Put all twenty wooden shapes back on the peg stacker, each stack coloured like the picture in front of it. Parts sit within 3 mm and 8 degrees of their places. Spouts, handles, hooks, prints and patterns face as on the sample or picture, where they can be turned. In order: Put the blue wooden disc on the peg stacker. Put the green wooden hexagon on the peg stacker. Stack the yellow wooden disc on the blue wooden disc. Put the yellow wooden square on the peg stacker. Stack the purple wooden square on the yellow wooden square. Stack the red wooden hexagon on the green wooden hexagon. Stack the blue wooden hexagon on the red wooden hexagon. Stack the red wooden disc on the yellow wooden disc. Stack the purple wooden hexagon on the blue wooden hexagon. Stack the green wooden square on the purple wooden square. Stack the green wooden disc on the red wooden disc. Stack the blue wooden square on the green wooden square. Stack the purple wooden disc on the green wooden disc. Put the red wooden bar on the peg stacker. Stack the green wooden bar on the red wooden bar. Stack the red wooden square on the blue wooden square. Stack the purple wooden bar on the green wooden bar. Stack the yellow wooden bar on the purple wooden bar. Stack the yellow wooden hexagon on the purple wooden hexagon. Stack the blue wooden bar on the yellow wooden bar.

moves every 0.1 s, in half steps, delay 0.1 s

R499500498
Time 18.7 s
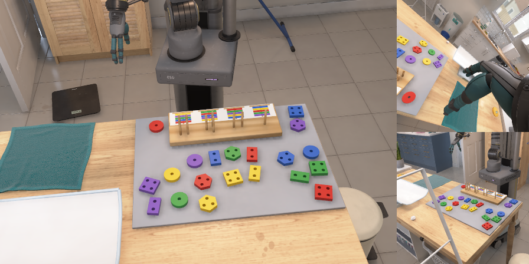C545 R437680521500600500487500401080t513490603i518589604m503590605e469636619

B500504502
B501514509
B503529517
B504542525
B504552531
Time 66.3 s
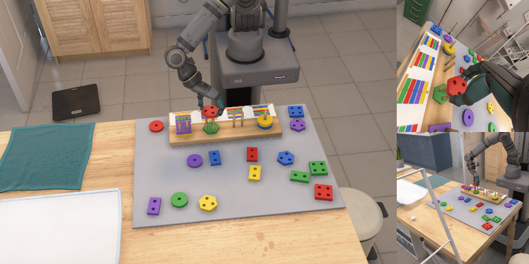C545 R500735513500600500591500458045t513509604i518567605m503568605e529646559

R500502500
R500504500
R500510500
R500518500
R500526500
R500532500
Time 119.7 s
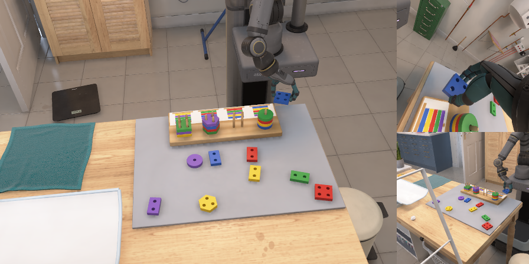C545 R560738532501600500594500467045t513508605i518566605m503566605e554635589

R385472467501546502500
R383478469501546502500e497506475
R382482467501546502500
R382486467498544501500
R382490467498546501500
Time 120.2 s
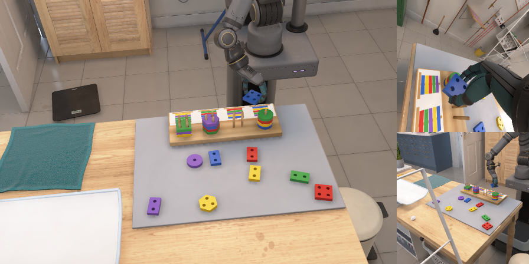C545 R534731526501600501576500436045t513508605i518566605m503566605e551636586

R382494467498546501500
R382498467500546500500
R382500467500546500500
R382502467500546500500
R384506466500546503500e472540444
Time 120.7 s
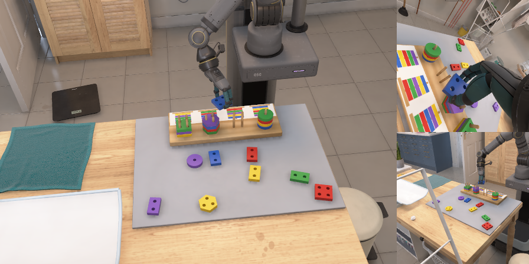C545 R507730519501600500549500413045t513508605i518566605m503566605e547641574

R389510469500544503500e470544448
R397512471500540503500e469542453
R415514475498534501500
R434516481498526501500
R458516486500518500500
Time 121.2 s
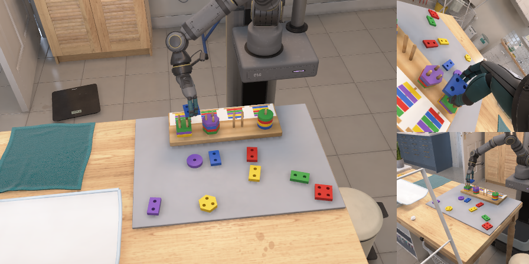C545 R483732512500600500519500402045t513508605i518566605m503566605e540650563

R474512492500512500500
R489508495
hold
hold
hold
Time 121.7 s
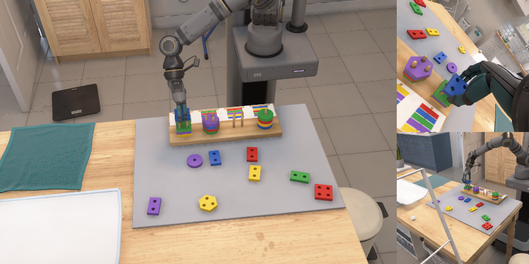C545 R477735511501600500510500400045t513508605i518566605m503566605e537654560

hold
hold
R500500500500502503500
R500502500
R500510500
R500518500
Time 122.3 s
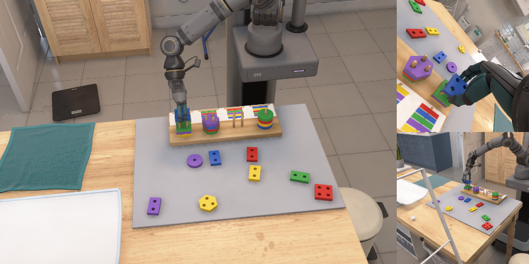C545 R477735511499600500509500400045t513508605i518566605m503566605e538653561

R500526500
R499528498
R499532498
R500532500
R500526500
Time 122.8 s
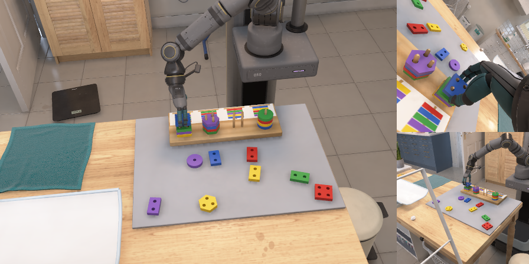C545 R477741510499600500509500400045t513508605i518566605m503566605e536655559

R500518500
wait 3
Rt501507500i499495500m500497500
Rt501500500i500499500m500499500
Rt500499500i500501500m500501500
R500498500t500499500i500502500m500502500
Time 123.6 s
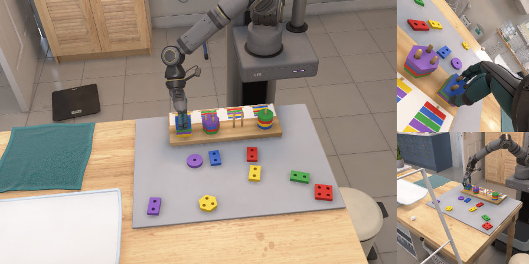C545 R477744511499600500509500400046t513507605i518566606m503566605e535657558

R500492500t500499500i500503500m500503500
R502480499t500498500i500503500m500503500
R500458497t500492500i500510500m500510500
R503438490502500499500i500511500m500511500e518482511
R510430466t499495500e524488505
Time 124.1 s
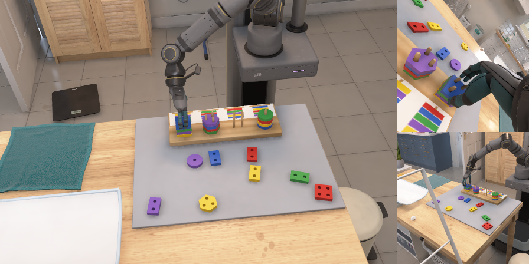C545 R477741510499600500509500400055t513504605i518571606m503571605e536655559

R520440439
R528470416
R531502403
R532536405
R528558413
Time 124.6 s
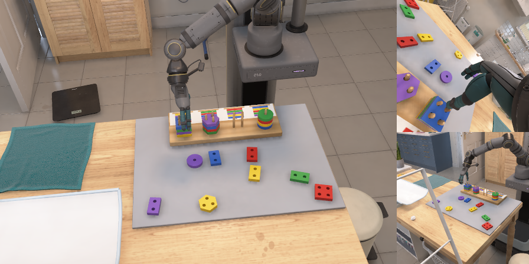C545 R481731497500600501509501400068t513498605i518580606m503580605e540656557

R522576432
R515582449e494556465
R509578469
R507568483
R503550490498502501500
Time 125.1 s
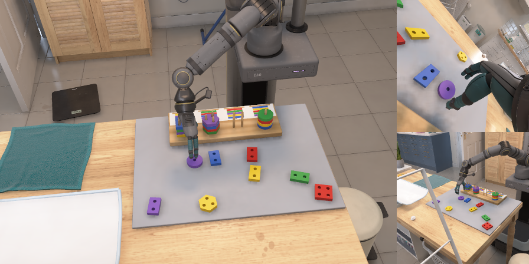C545 R486746482500600501509501400068t512498605i518580606m503580605e539668549

R500534497
R500518500
hold
hold
hold
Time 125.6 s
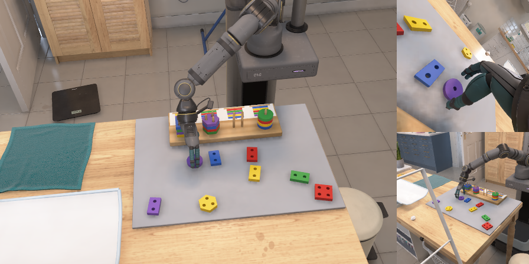C545 R486754481500600500508500400068t512498605i518580606m503580605e538671548

R500510500t500502500i500498500m500497500
R498520501499500498500t500507500i500492500m500492500
R498526501t500511500i500489500m500488500
R500522500t500510500i500489500m500489500
R500514500t500508500i500496500m500495500
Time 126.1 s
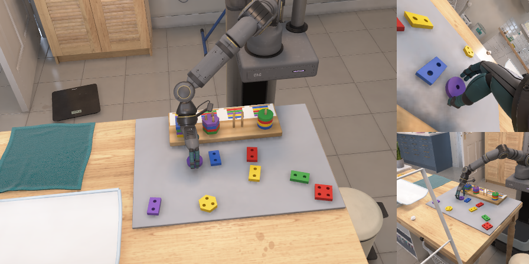C545 R486757481500600500508500400052t513506605i518571606m503571605e537673547

Rt500498500m500499500
Rt500503500i500498500m500499500
Rt500509499i500494499m500497499
Rt501514499i499492499m500496499
hold
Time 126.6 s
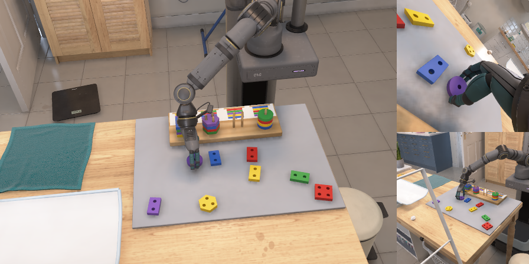C545 R486759481500600500508500400047t513508605i518568605m503568605e536674547

Rt501514498i499490499m500493499
R500498500i500490499
R500488500
R503474500502498499500m501494499
R520460510503490500500
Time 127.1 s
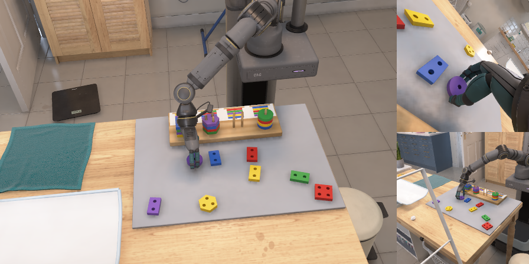C545 R486758481500600500508500400046t513509604i518567605m503567605e536673547

R539450523501482502500
R563444539500472500500
R578442547500468500500e545432534
R589444554502466499500e549430541
R593448556502464499500e547432548
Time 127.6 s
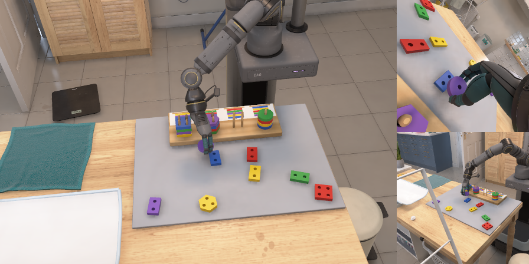C545 R498746488500600500525500403046t513509604i518567605m503567605e542663552

R595450560502464499500e542434554
R595454560500464500500
R597456558502464499500
R598460560502464499500
R598464560502464499500
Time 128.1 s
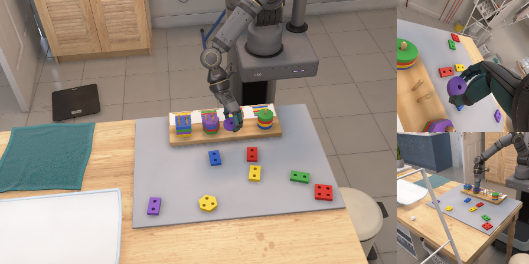C545 R519736501499600500550500413046t513509604i518567605m503567605e552648564

R599470559502464499500
R596478557502466499500
R589488554502468499500
R574502545502474499500
R555514534500478500500
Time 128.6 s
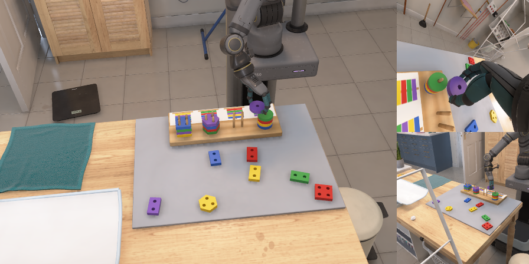C545 R540731514500600500571500429046t513509604i518567605m503567605e554638581

R533520518500486500500
R514520509500490500500
R504514502502496499500
R500506500
hold
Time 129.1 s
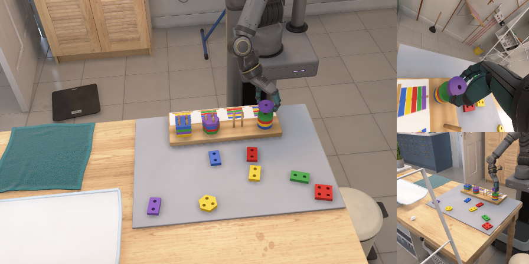C545 R546735517500600500577500436046t513509604i518567605m503567605e555637583

hold
R500502500498500501500
R500508500
R500514500497500500500
R499520498
R499526498
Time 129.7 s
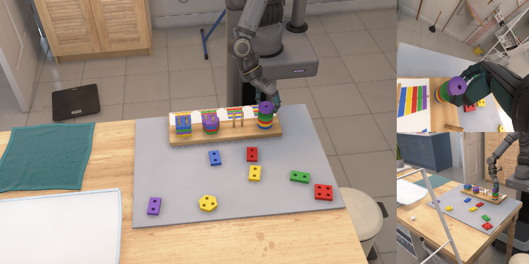C545 R546736517500600499577500436046t513509604i518567605m503567605e555637582

R499528498e511512475
R500524500
R500518500
R500510500
hold
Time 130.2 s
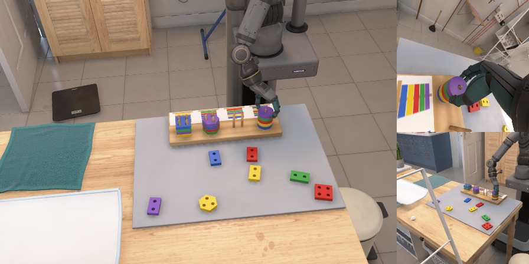C545 R546741517500600499577499436046t513509604i518567605m503567605e556640577

hold
Rt500511499i499493499m500496499
R499500498t500504500i500498500m500499500
Rt500499500i500501500m500501500
R499498498t500499500i500501500m500501500
R500490500t500498500i500502500m500502500
R499478498501498502500t500498500i500503500m500503500
R493462487501490502500t500495500i500507500m500507500
R486452471501478502500i500507500m500507500
